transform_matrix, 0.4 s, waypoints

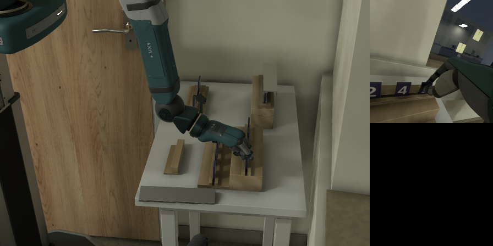R 699 -7 93, 48 27 -84, 83 -44 34, 0, tips 15 34 125, 17 56 127, 6 43 75. Camera 863 -1126 884, -24 82 -52, 96 27 -2
matrix: 0.278 0.834 0.478 0.699 0.858 -0.439 0.268 -0.007 0.433 0.335 -0.837 0.093; gripper: 0.000; thumb: 0.015 0.034 0.125; index: 0.017 0.056 0.127; middle: 0.006 0.043 0.075

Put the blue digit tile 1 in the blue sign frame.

matrix: 0.277 0.834 0.478 0.699 0.858 -0.439 0.268 -0.008 0.433 0.335 -0.837 0.098; thumb: 0.016 0.046 0.121; index: 0.018 0.045 0.121; middle: 0.006 0.043 0.072
